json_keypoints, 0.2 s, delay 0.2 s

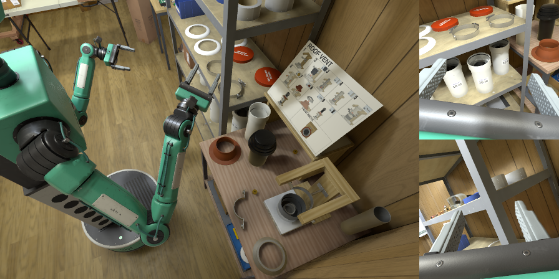R 598 -253 1344, 82 46 33, 55 -80 -24, 68. L 475 338 1094, 79 -57 -23, -61 -73 -30, 110. Base. Camera 295 -746 1813, 29 47 -83, 84 -55 -1
{"right": {"points": [499.5, -308.9, 1304.7, 574.1, -218.1, 1354.8, 622.2, -288.6, 1333.9]}, "left": {"points": [380.2, 406.1, 1121.6, 435.0, 290.4, 1074.5, 514.8, 385.2, 1113.7]}, "base": [0.0, 0.0, 0.000]}

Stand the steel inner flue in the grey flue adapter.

{"right": {"points": [497.5, -307.8, 1306.4, 572.2, -216.9, 1356.4, 620.3, -287.4, 1335.5]}, "left": {"points": [378.6, 407.1, 1122.7, 433.4, 291.4, 1075.4, 513.3, 386.1, 1114.8]}, "base": [28.8, -10.7, 0.008]}
